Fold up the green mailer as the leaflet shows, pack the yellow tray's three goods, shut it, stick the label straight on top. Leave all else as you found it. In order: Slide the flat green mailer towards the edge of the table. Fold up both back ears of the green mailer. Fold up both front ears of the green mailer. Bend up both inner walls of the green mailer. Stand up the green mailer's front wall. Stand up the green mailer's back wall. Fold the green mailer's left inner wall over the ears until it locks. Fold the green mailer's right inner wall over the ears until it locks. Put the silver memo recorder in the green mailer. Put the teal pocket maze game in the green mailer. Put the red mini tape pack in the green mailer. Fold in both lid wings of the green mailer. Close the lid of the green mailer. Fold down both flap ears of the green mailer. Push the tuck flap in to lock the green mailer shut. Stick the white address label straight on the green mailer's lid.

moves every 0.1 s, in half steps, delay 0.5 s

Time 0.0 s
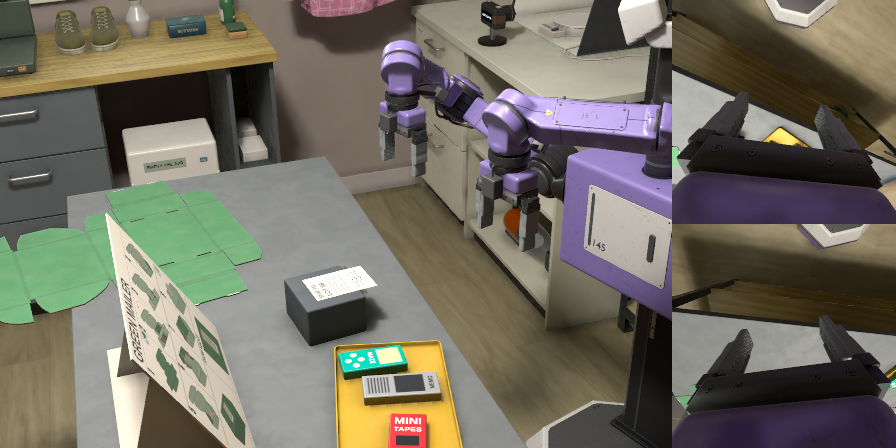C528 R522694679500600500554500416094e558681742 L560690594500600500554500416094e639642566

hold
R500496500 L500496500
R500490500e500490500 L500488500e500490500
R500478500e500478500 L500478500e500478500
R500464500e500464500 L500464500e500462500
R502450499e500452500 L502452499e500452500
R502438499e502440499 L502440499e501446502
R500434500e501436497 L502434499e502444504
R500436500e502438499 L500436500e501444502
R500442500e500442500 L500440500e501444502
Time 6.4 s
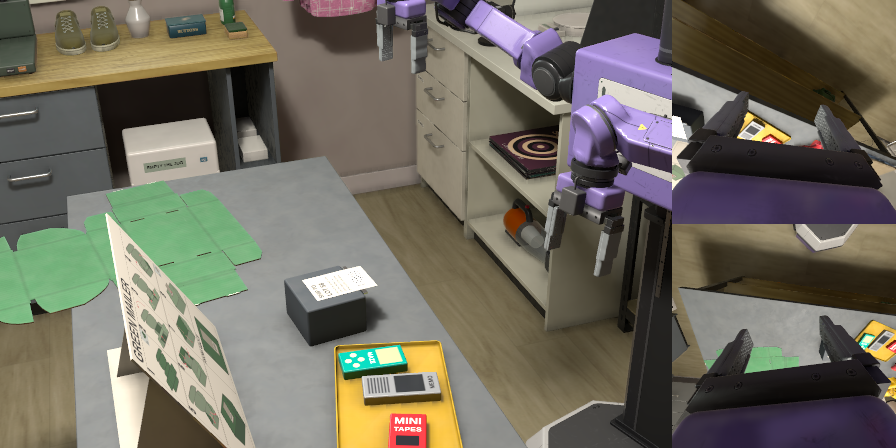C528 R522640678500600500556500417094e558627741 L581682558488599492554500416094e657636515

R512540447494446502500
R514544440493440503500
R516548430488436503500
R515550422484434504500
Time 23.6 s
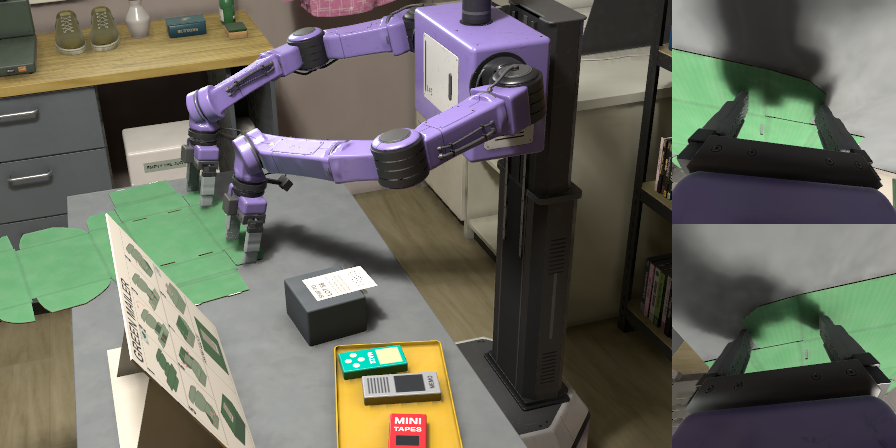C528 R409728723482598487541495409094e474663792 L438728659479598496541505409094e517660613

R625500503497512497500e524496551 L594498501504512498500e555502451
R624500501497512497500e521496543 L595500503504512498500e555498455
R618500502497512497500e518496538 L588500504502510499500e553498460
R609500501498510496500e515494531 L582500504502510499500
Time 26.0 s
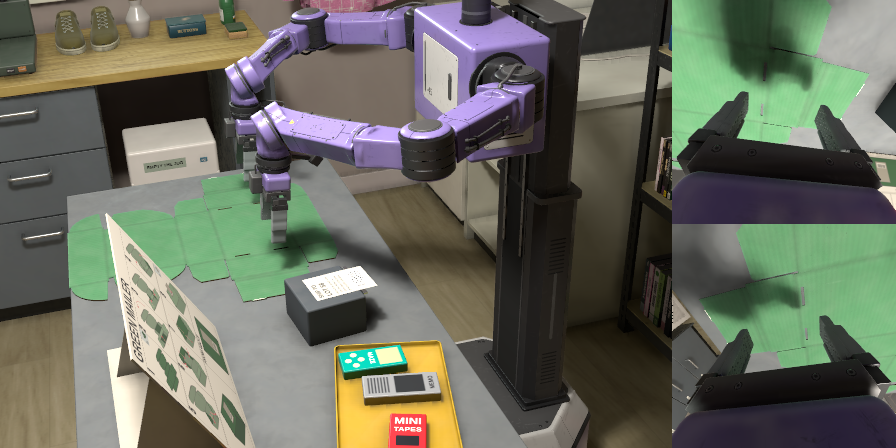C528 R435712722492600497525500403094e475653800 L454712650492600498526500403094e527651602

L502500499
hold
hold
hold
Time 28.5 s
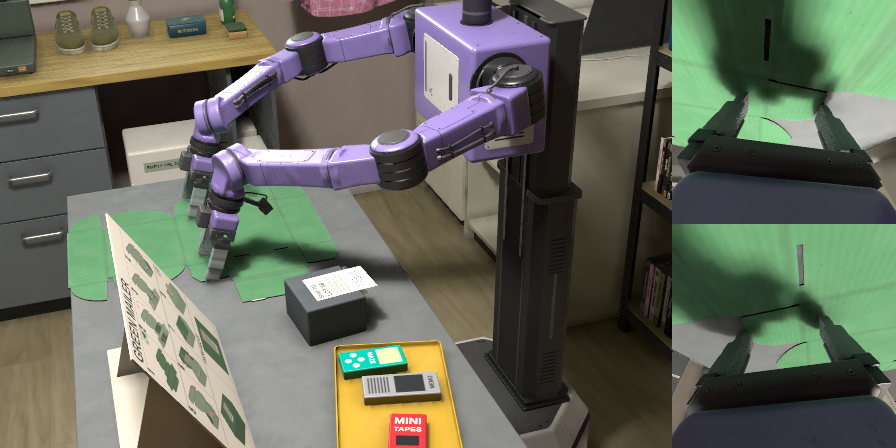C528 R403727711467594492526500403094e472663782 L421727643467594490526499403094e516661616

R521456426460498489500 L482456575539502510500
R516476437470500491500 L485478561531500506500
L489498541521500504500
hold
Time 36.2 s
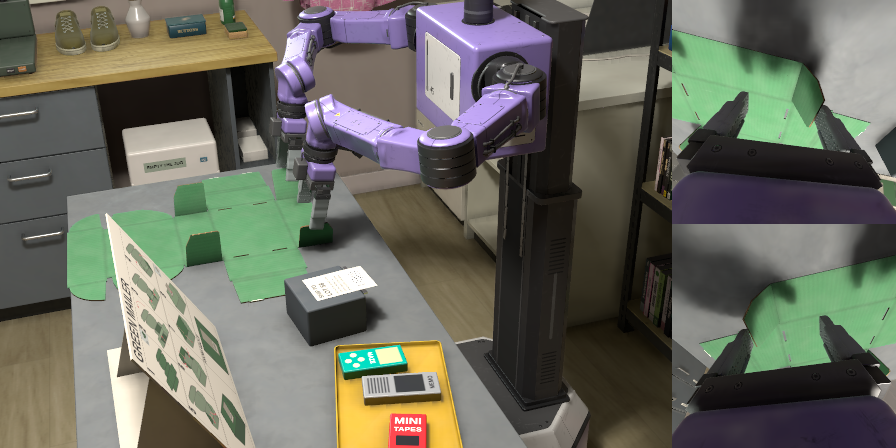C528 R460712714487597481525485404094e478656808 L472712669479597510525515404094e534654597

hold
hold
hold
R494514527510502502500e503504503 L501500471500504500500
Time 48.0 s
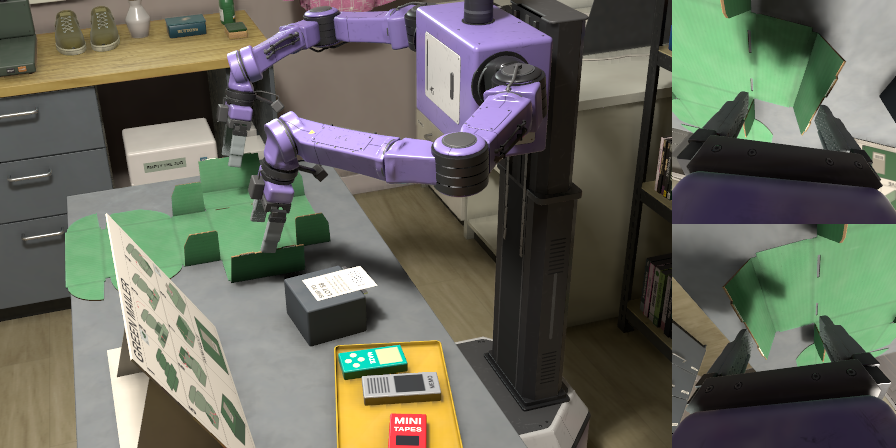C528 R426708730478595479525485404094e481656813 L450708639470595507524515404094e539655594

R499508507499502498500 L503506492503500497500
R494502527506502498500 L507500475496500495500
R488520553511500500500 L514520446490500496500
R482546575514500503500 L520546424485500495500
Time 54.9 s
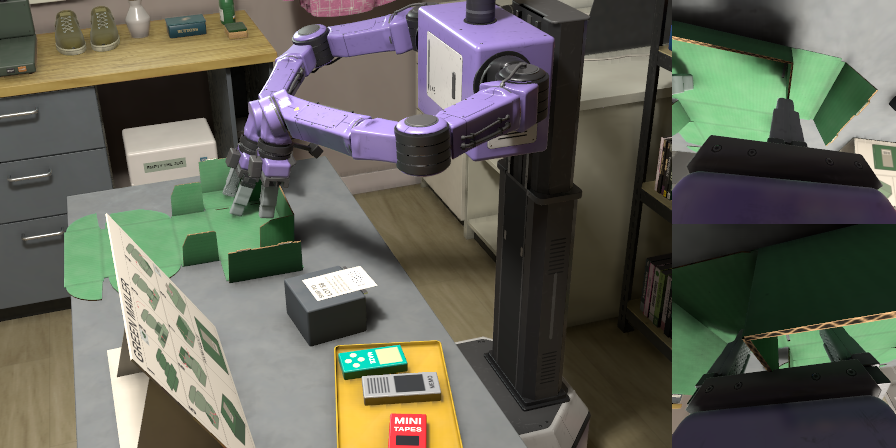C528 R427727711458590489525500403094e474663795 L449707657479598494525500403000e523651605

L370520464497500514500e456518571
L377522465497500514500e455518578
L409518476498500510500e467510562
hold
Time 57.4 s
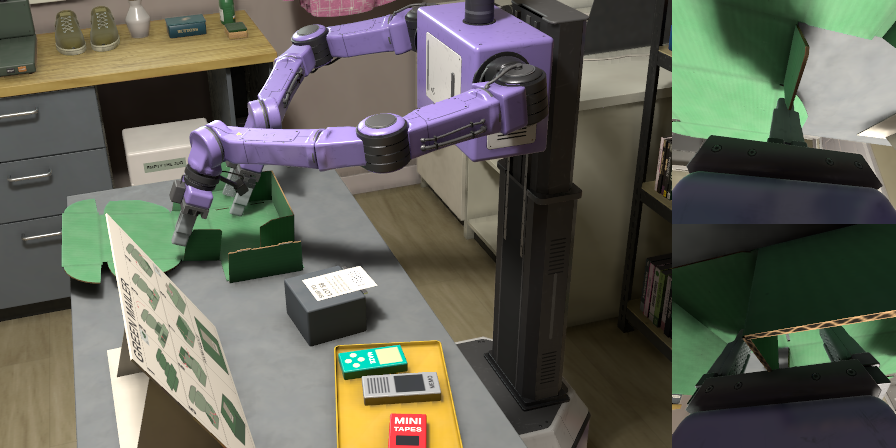C528 R427727711459591489525500403094e474663795 L409714646458590489525500403000e511658623

L570492522500502504500e537496458
L574506521505500481500e527494471
L573522519510500463500
L566540518512500451500
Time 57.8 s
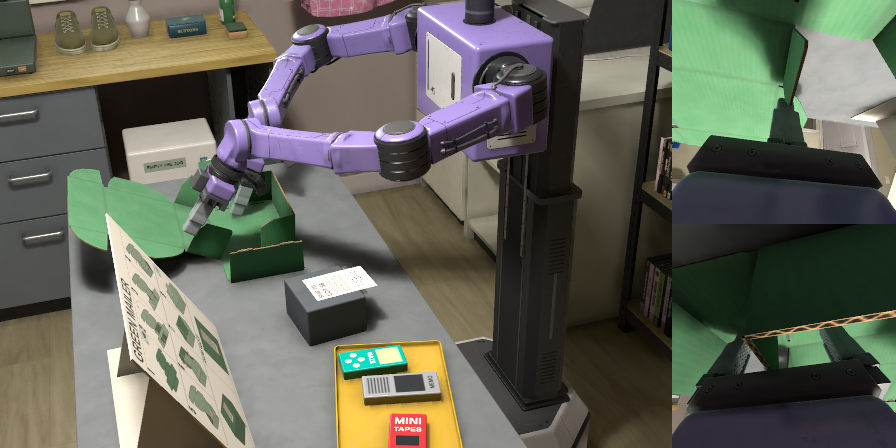C528 R427727711459591489526500403094e474663795 L415708647438577483525499403000e519657610

L549540514511500454500
L527534508
L508524503
hold
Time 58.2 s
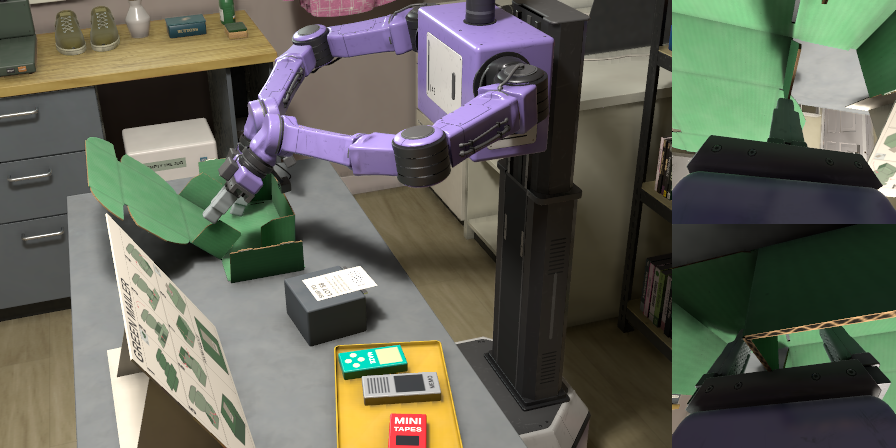C528 R427727711459590489526500403094e474664795 L425704650433572483524500403000e524656605

L493514499502500495500
hold
hold
hold
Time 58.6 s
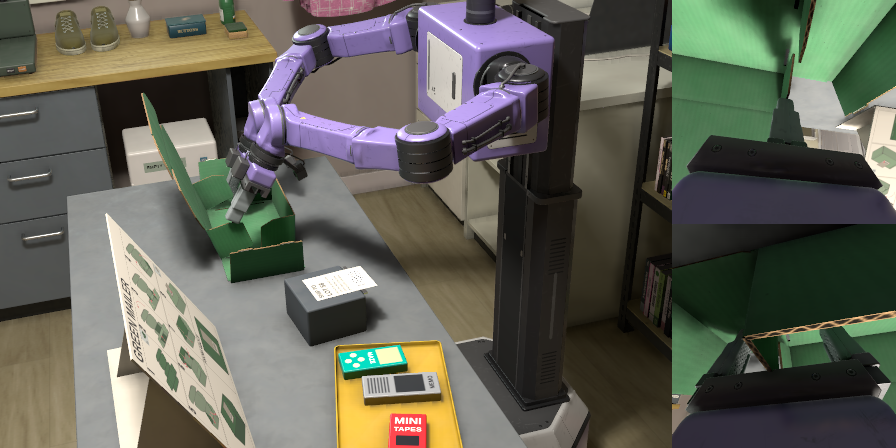C528 R427727711459590489526500403094e474663795 L435707653450585487524500403000e524654605

R496546502502500504460
R496538502502500504460
R496536502502500504460
R495538504502500506460
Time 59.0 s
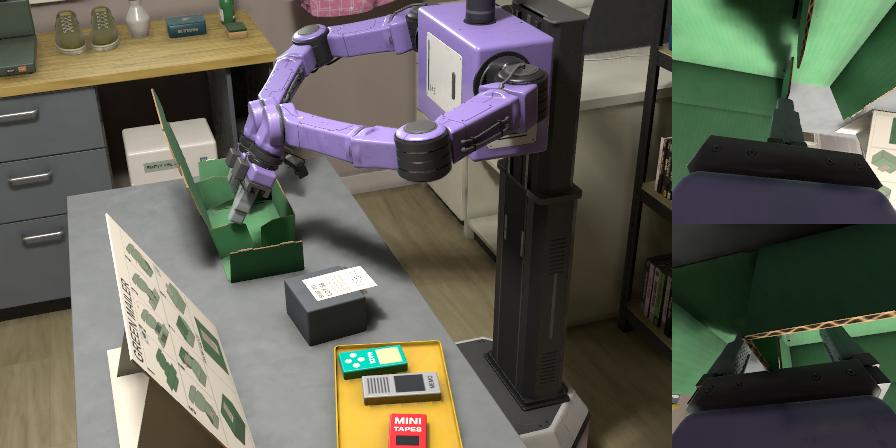C528 R427727711459591489526500403094e474663795 L435708653452587488524500403000e524654605

R495536504502502506460
R496536506502502504474
R495536509502502504500
hold
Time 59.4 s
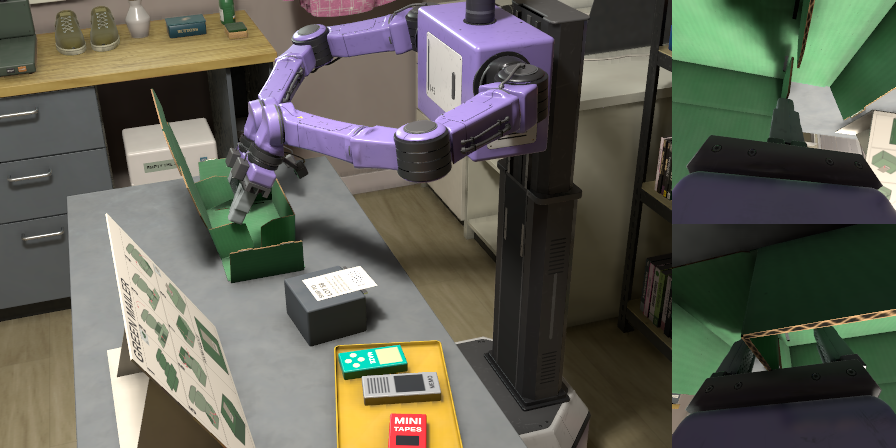C528 R427727710460591489526500403057e474663795 L435707653452587488524500403000e524654605

hold
hold
hold
L506494489503500492540
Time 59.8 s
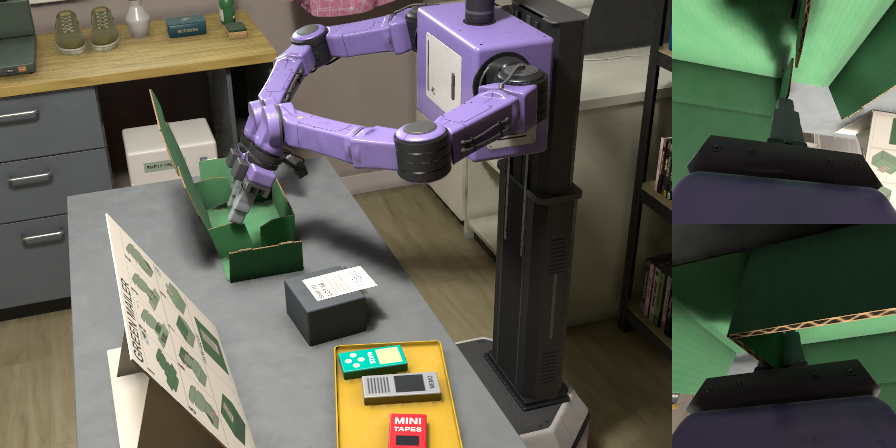C528 R427727710459591490526500403008e474663794 L435707653452587488524500403000e524654605

L518476477509500485540
L536470463514502477540e534488468
L551476450520502470524
L558494436523502466500
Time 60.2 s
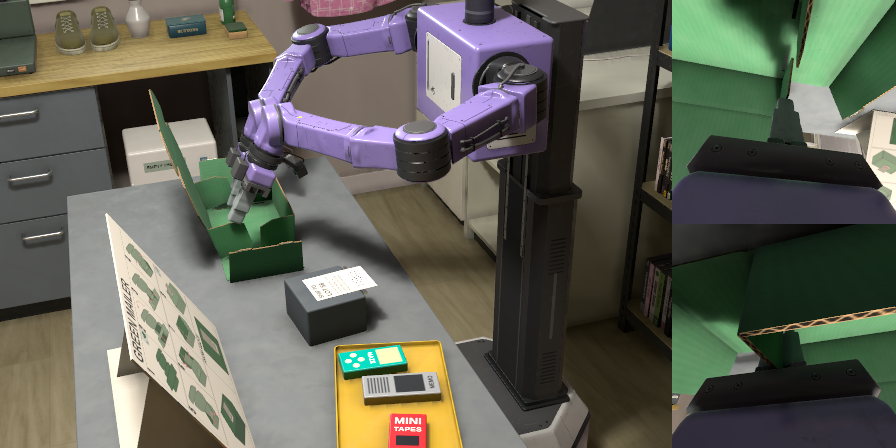C528 R427727710459591489526500403007e474663795 L435707653453587488524500403000e524653605

R495538504 L555506420525502466500
L543514406523504466500
L530526402520504470500e537514475
L512556436513502479500
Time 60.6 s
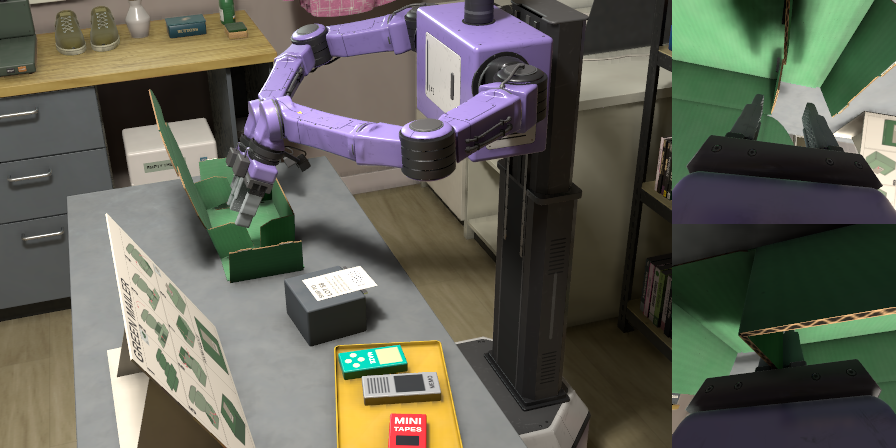C528 R427727710459590489526500403007e474663795 L441703648461592494524504403064e528652601

L498588481505502487500
L490608522
L484610539
L485594537e478538520
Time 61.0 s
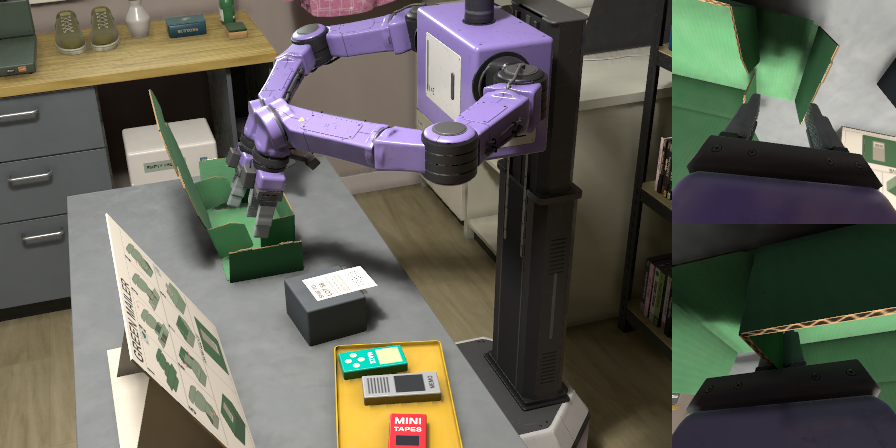C528 R427727710459590489526500403007e474663795 L449704637476597505524511403064e534651596

L488572529
L488548529
L487524531
L488500527503498501500
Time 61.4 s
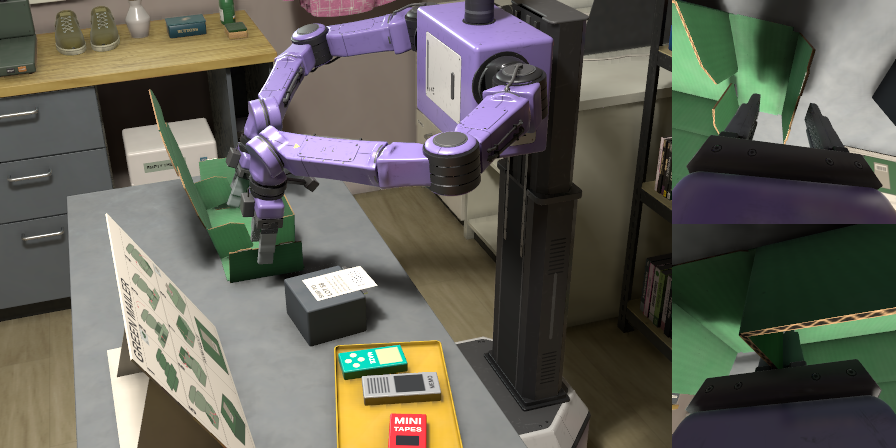C528 R427727710459590489526500403007e474663795 L449718634483598509523513404064e534657597

L489478520507500501500
L489456515514500503500
L489440520524500505500e516494487
L486430534536500509500
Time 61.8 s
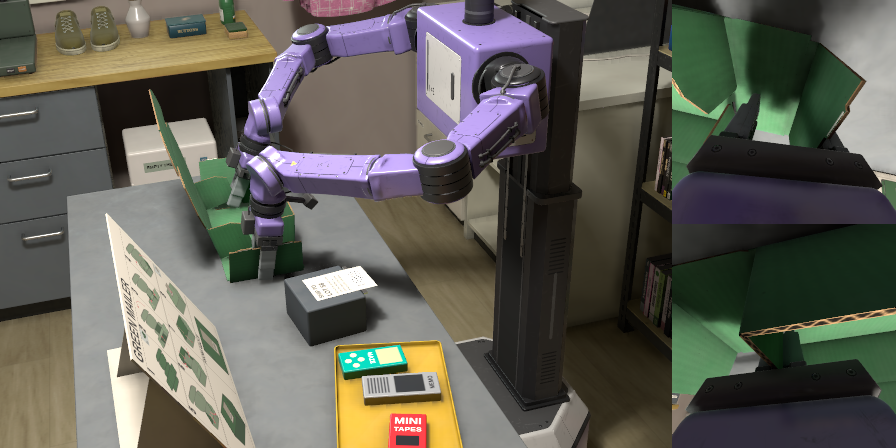C528 R427727710459590489526500403007e474663795 L448727639483598509523512404064e532660599

L484430544543500510500
L484450539536500509500
hold
hold
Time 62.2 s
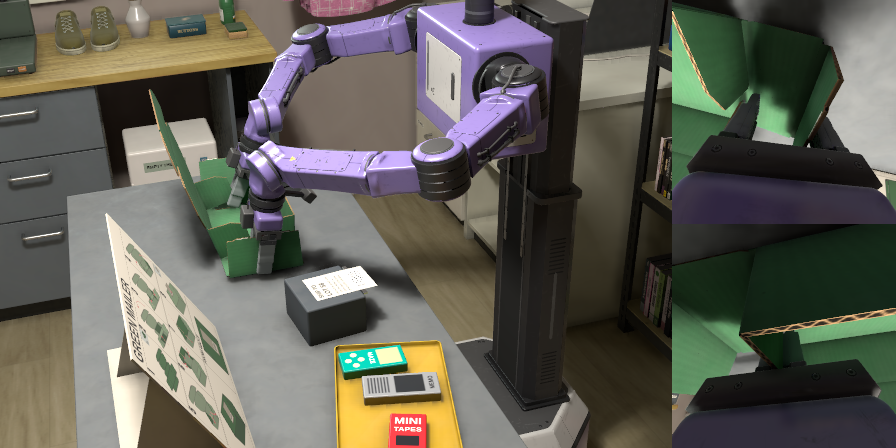C528 R427727710459590488526500404007e474663795 L448723641482598512524516404065e531659599

hold
hold
hold
L488490527518500506529
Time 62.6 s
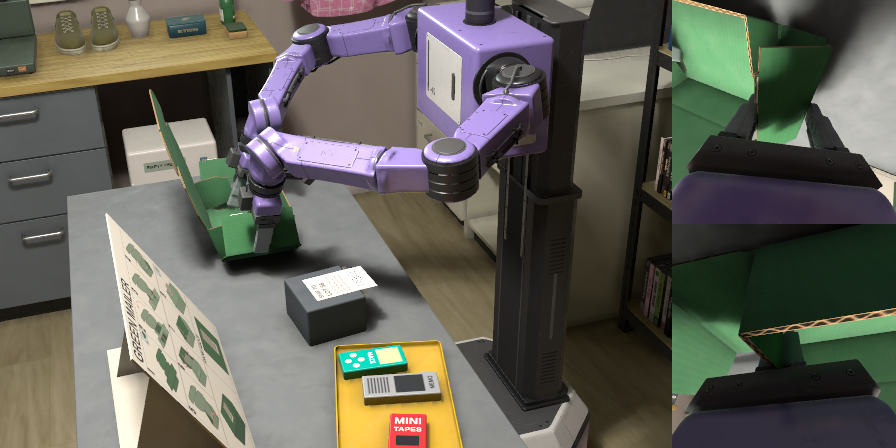C528 R427727710459591488527500404007e474663795 L447711645478593530523535409065e535658596

L485472541531500511500
L483454546541498515500
L484452548544498516500
L483462546546496515500e524526490
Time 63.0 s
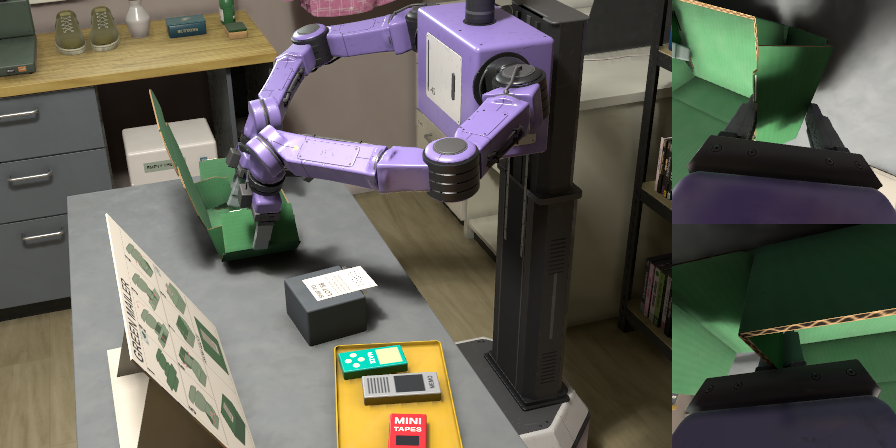C528 R427727710459591488527499404007e474663795 L447711646477593530523535409065e535658596

R495538504 L484472544547496513500e525534492
L486484539547498513500
L487494536547498513500
L489510531547496513500
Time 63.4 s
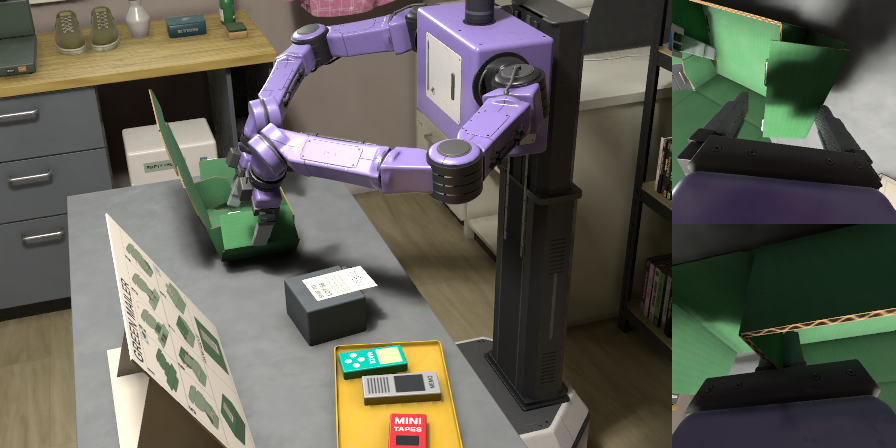C528 R427727710459590488526500403007e474663795 L445706650472586543521549415094e536659595

L490526522545494514500
L491534515
R495538504 L492538508519498503500
hold
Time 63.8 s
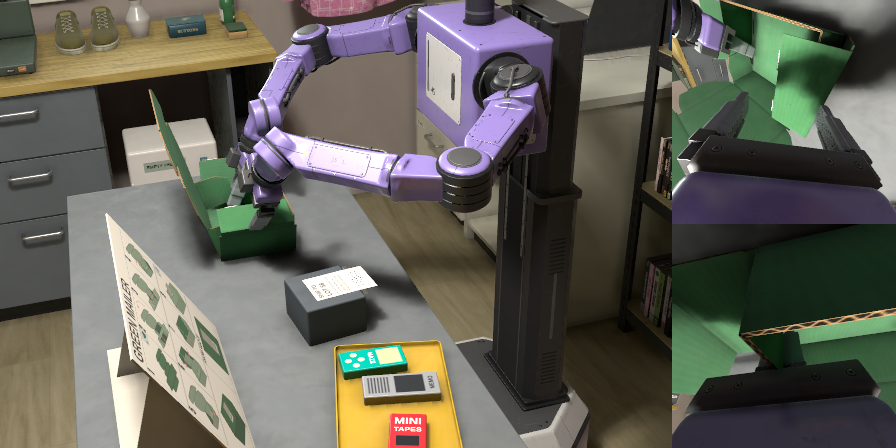C528 R427727710459590488526500403007e474663795 L444699656465572560517568429093e540662594

hold
hold
hold
L494538501515502500500
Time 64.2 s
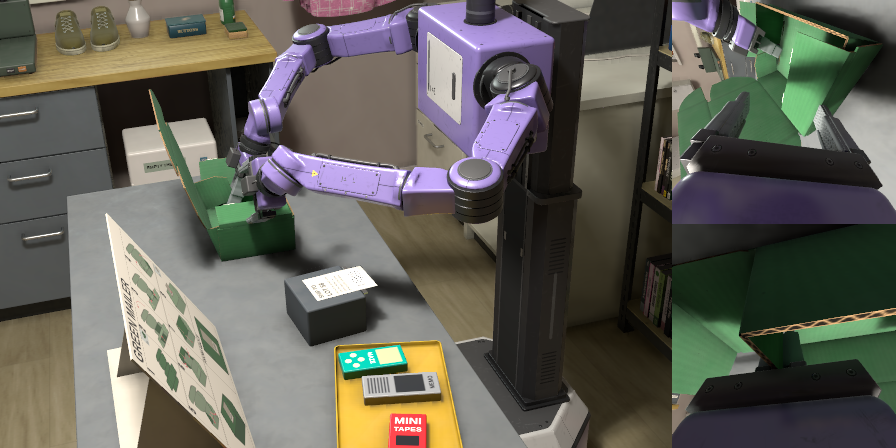C528 R427727710459590489526500403007e474663795 L443696659458555572512583445091e544667593

L495536498528502504500
L490506496529500507500
L496498495519498505500
hold
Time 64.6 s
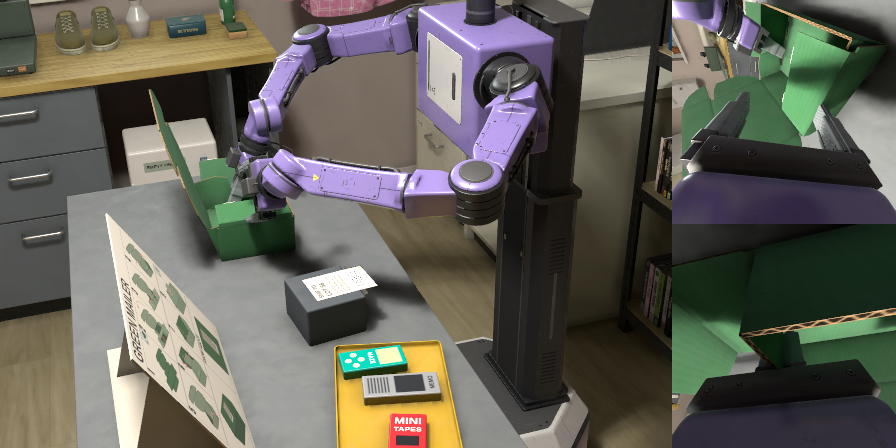C528 R427727710459590489526500403007e474663795 L443696659457552574512584447091e545668593

hold
L493504499
hold
L494508501492500497462e496500502
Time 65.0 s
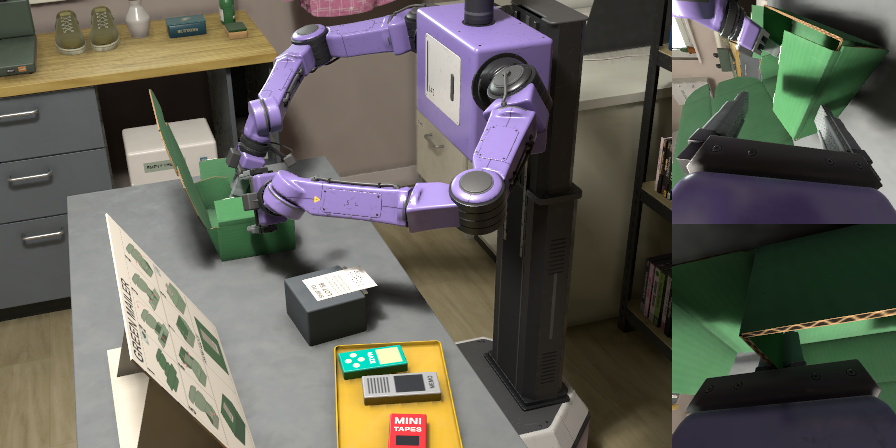C528 R427727710459590489526500403007e474663795 L443700659457542580510590458094e547673593

L491516499476500495500
L492522501461498490500
L492528501452498490500
L492530501450498489500
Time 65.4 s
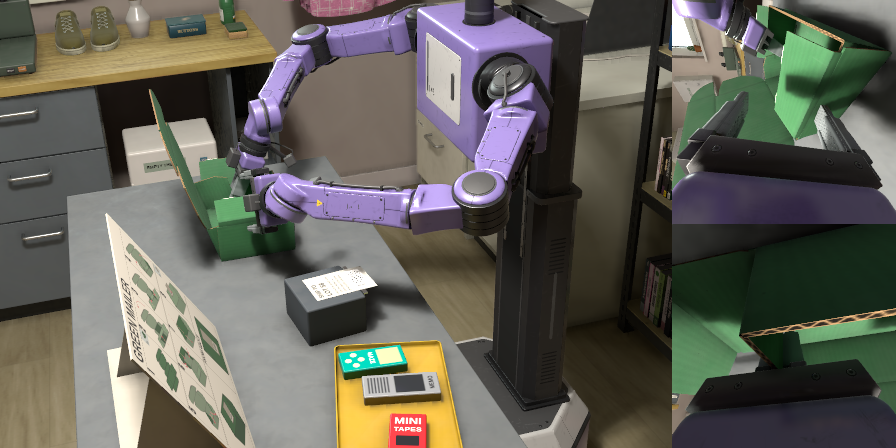C528 R427727710459590489526500403007e474663795 L444700659456541580510591459094e548673593

L492530497448498490500
L492530497447498488500e463466511
L491534495447498488500
L490540496447496488500
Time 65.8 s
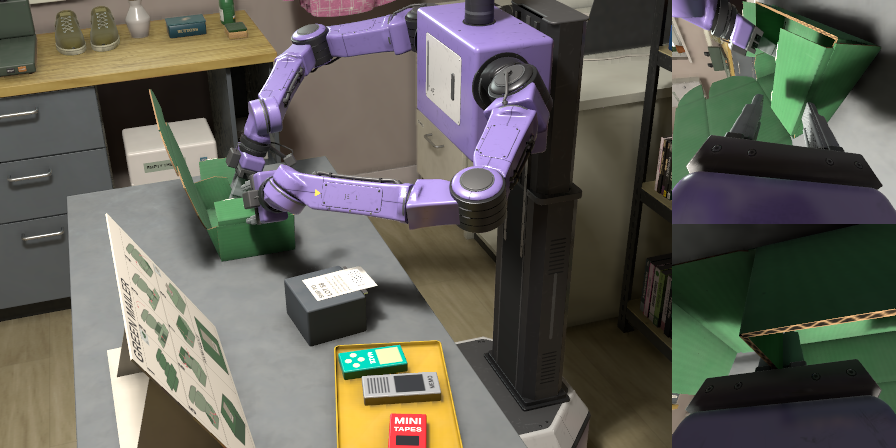C528 R427727710459590489526500403007e474663795 L443702659458555572513582445056e545669593

L488546497446496490500
L485552495446494495500
L481560497447494499500e454490530
L477570497447494503500
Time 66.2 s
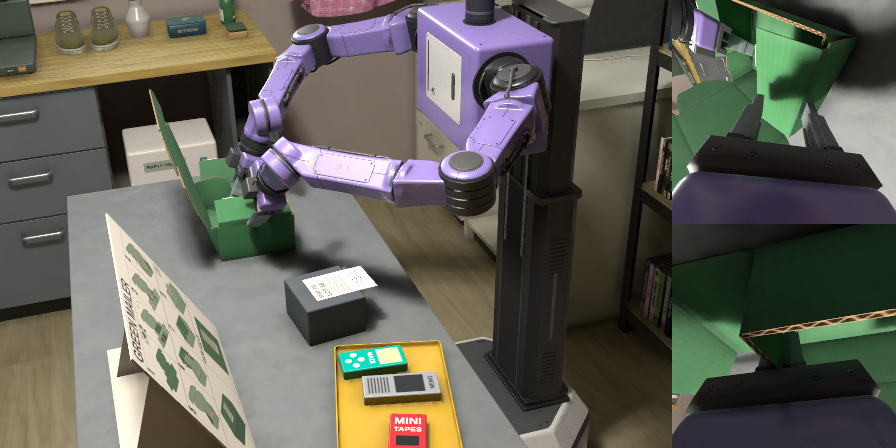C528 R427727710459590489526500403007e474663795 L443704659461575553518563424055e540663594

L472582496448496505500
L466584497449496508500
R495538504 L471582484446494510500
L474590479451494508500
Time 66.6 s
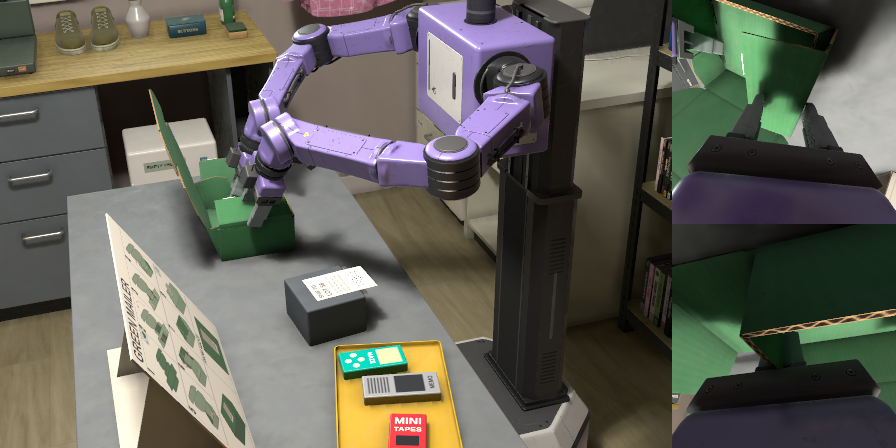C528 R427727710459590489526500403007e474663795 L443706658462587531522541411055e535658596

L474592474461494501500
R485512495501500497500 L482514494505500496500e500502500
hold
L483514492
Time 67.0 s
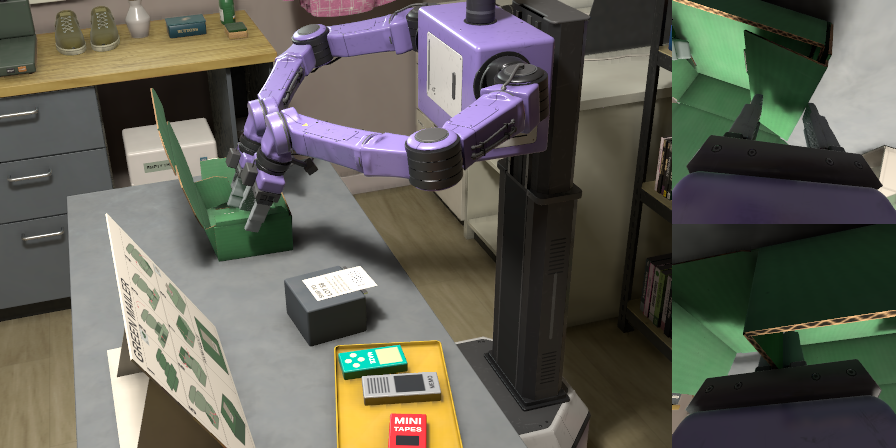C528 R427727711460591490525500403007e474663794 L442710660456590505522516404058e527655602

hold
hold
hold
hold
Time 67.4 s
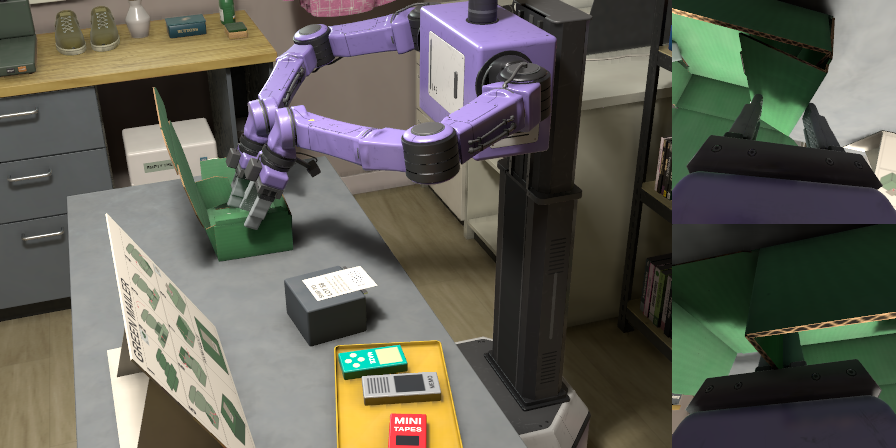C528 R427727711460591490525500403007e474663794 L441711661454589504520515403056e527655602

hold
hold
hold
hold
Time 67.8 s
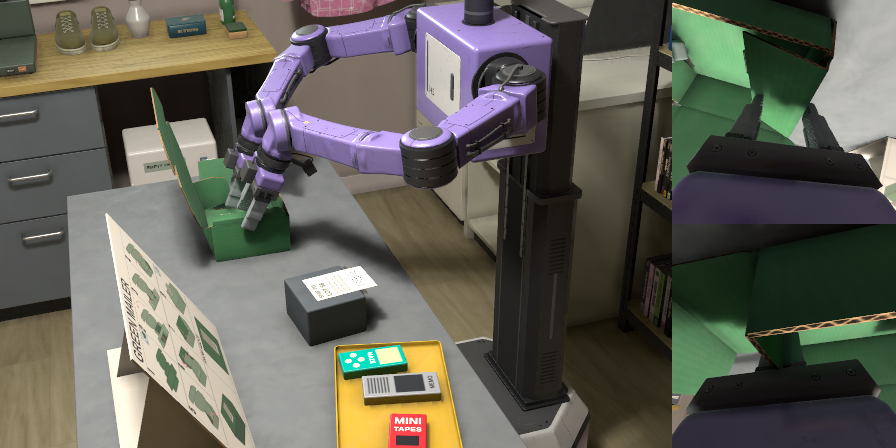C528 R426727710460591490525500403007e474663794 L440710661455589504521515403056e527655602

hold
hold
hold
hold
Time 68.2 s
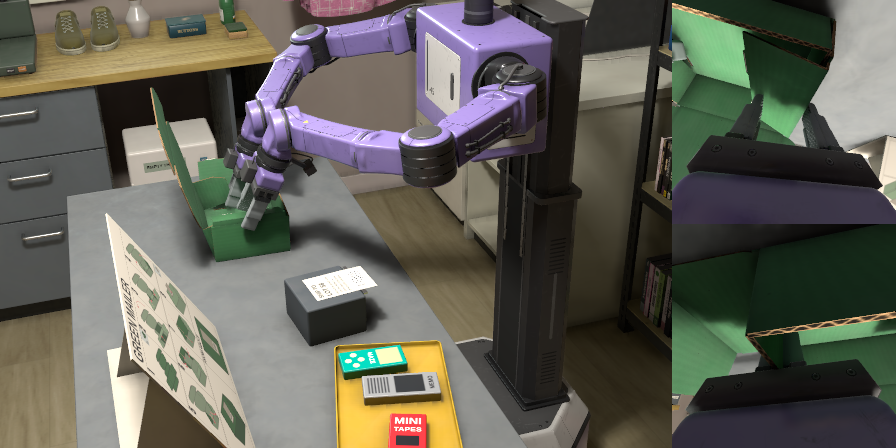C528 R426727710460591490525500403007e474663794 L440710661455589504521515403056e526655603

hold
hold
R496504500500500500500
hold
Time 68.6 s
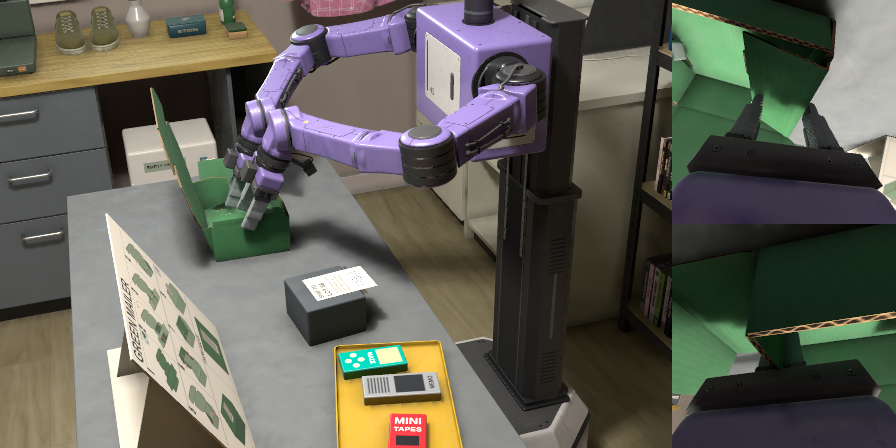C528 R426727710460591490525500403007e474663794 L440710661455589504521515403056e526655603

hold
hold
R497502499
hold
hold
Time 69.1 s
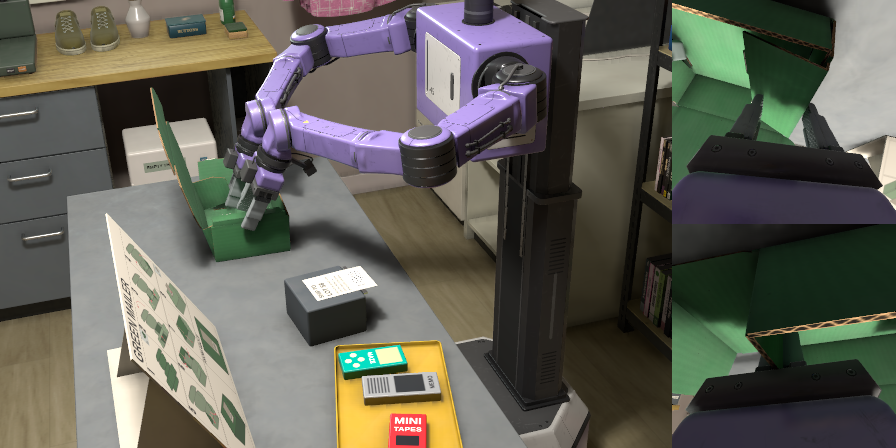C528 R426727710460591490525500403007e474663794 L440710661455589504521515403056e526655603

hold
R498502501500500500510
R497502499500500500508
hold
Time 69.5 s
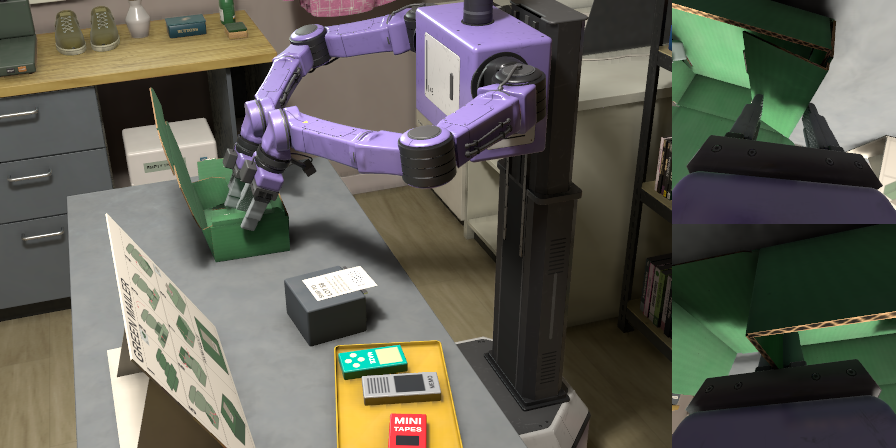C528 R426727710460591490525500403007e474663794 L440710661455589504521515403056e526655603

hold
R497506499
R497510499 L495518493497498497500
R497518499501500497500 L493524490496498495500
R497520499 L489532485494498496500
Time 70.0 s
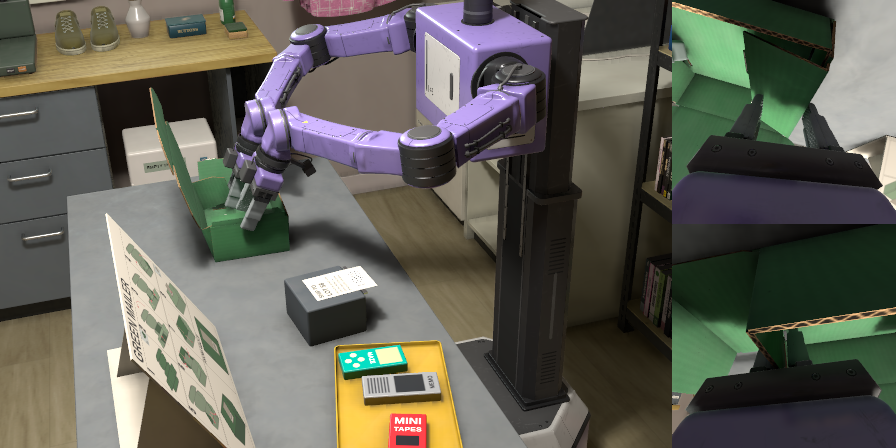C528 R426726710460591490525500403015e474662794 L440710661455589504521515403056e526655603

L488538481493496494500
L485540480
hold
hold
hold
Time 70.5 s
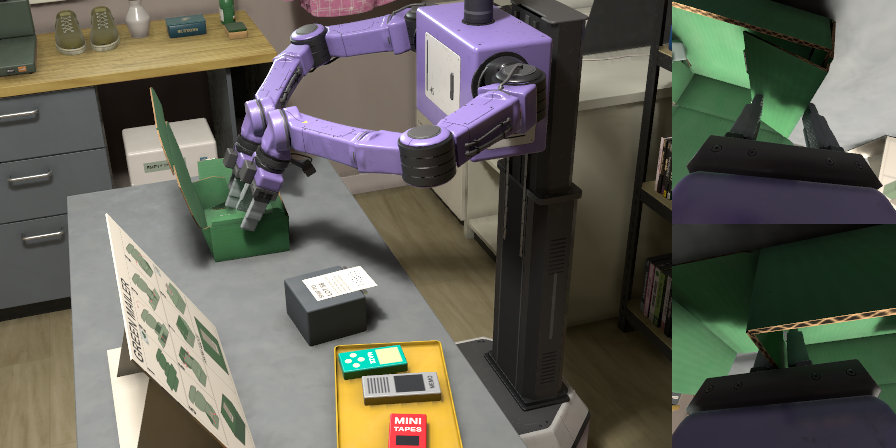C528 R426727710461591490525500403015e474662794 L440711660455589503521514403057e526655603

hold
hold
R488510497498500512500
R481502497495500524500
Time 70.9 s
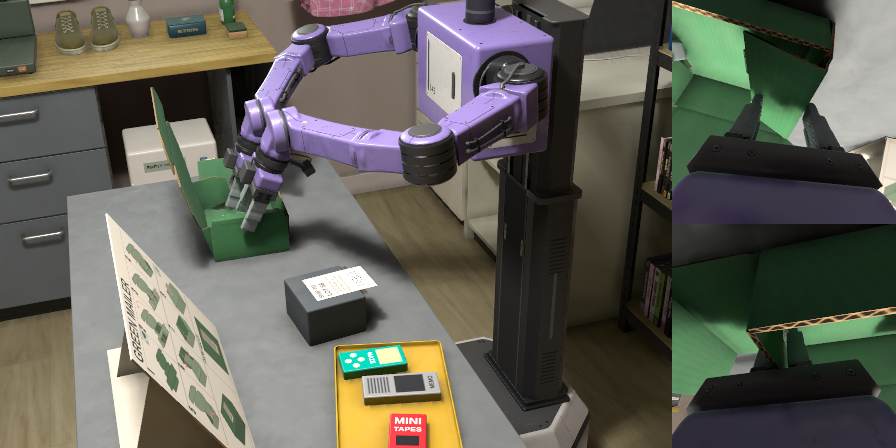C528 R426727710461591490525500403014e474663793 L440711660456590504521515403057e526655603

R474494496493500534500
R472492495491500536500
R478496494495498528500e507512517
hold
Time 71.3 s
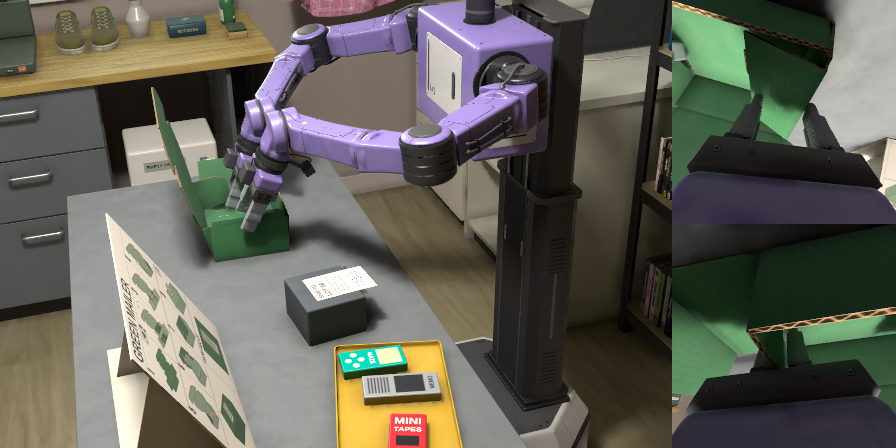C528 R426727710460591490525500403015e474663793 L440711660456590504521515403057e526655603

hold
hold
hold
hold
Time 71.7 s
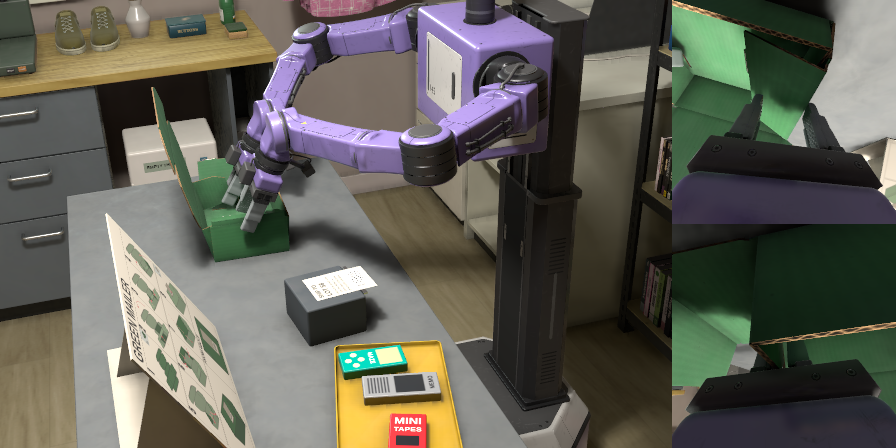C528 R424724710447584487525500403015e474662796 L439711660456590504521515403057e526655603

R492512497500500500496
hold
R490512498500500500497
hold
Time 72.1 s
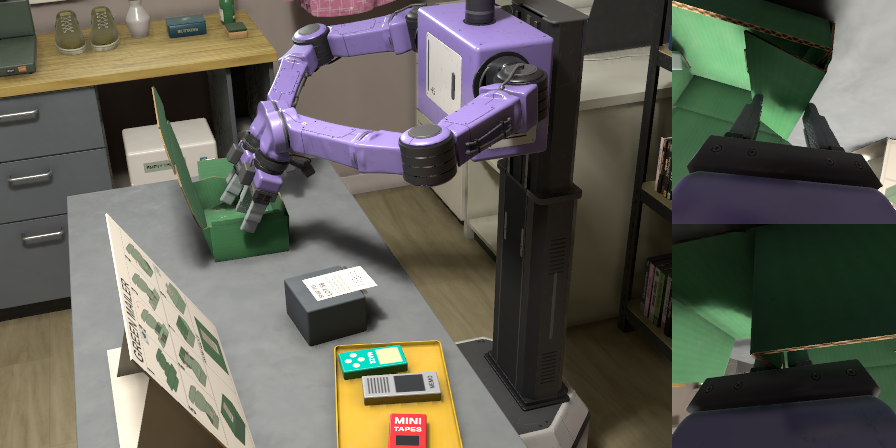C528 R423723710443581486525501403015e475663797 L439711660456590504521515403057e526655603

R490514498501500502497
hold
L490522482
L494500485
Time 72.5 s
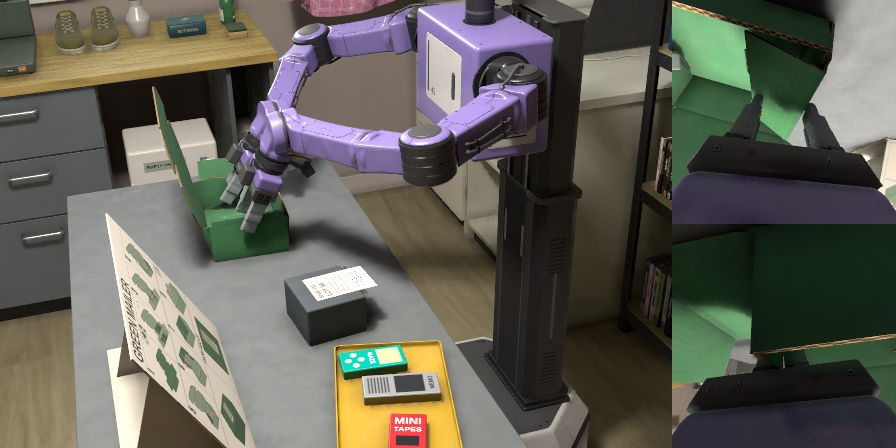C528 R423723710443581486525501403007e475663797 L439712660456590504521515403057e526655603

R493518499500500496500 L496490486
R498524501503500486500
R508530503503500477500 L498492496
R511536506505500472500
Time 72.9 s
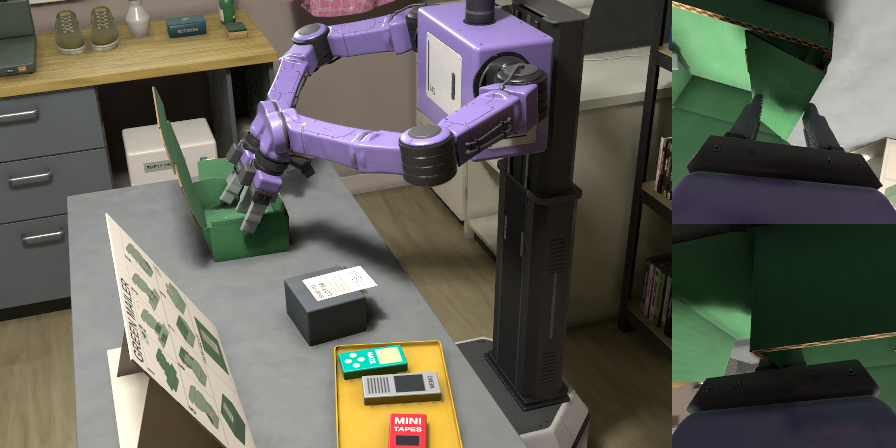C528 R423723710443581486525501403007e475663796 L439712660456590504521514403057e526655603

R513542505507500466500
R515546505507500466500
R513548505506500469500
hold
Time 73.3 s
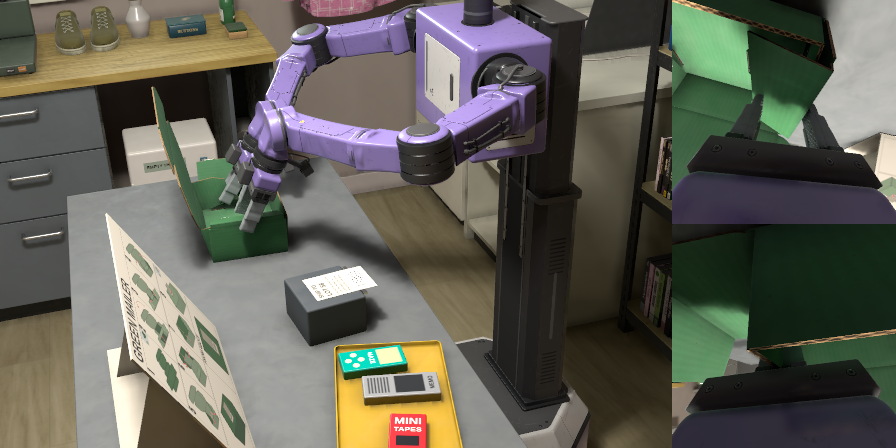C528 R423724709446583487525501403007e475663796 L439710658457590500523512403056e526653603

hold
R505542507503500488500
hold
hold
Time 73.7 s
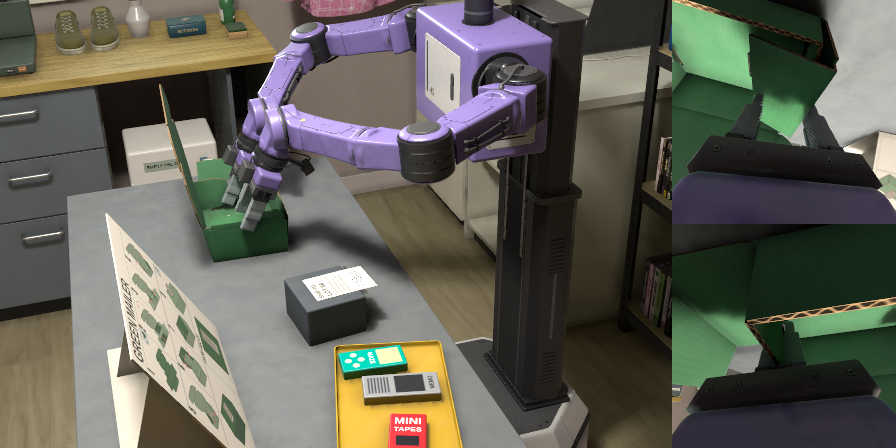C528 R424725710456589489525500403007e474662795 L440710658457590500523511403056e526653603

hold
hold
L494508501
L492512501
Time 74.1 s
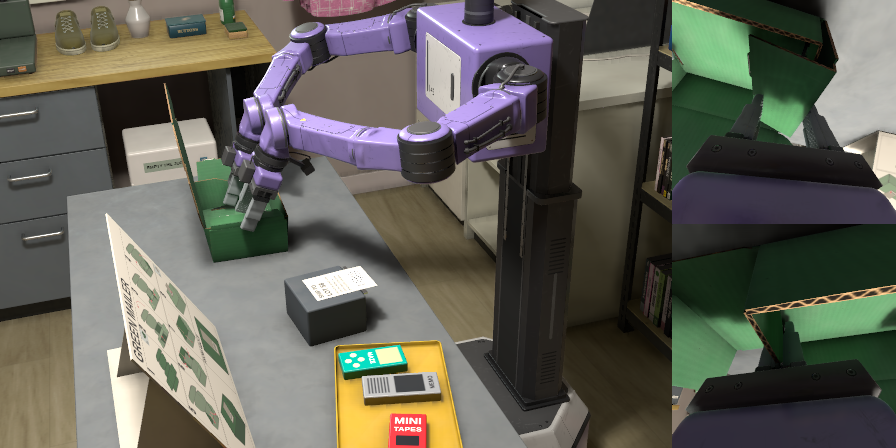C528 R425725710461591490525500403007e474661793 L440710658457590500523511403056e526653603

L489518500497500499500
L488520498
L488520498
L488524497e499516503
L486528497499500498500
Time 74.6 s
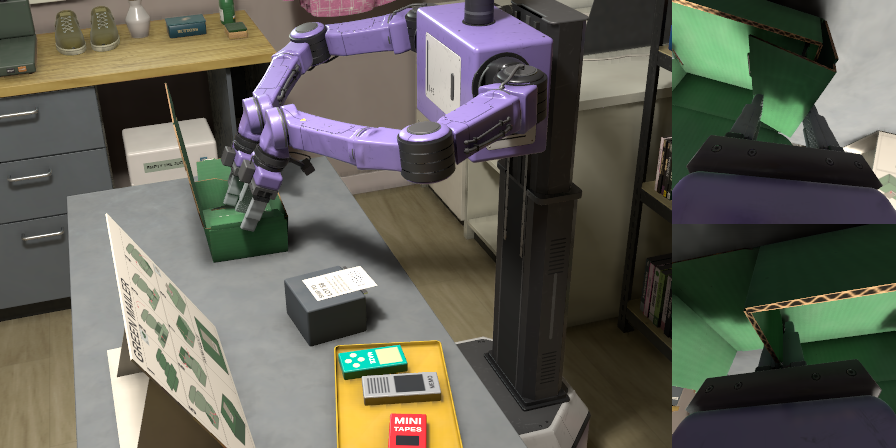C528 R425725710461592490525500403007e474661793 L440710658457590500523511403056e526653603

L483532496
R491506499499500498500 L491506499
hold
hold
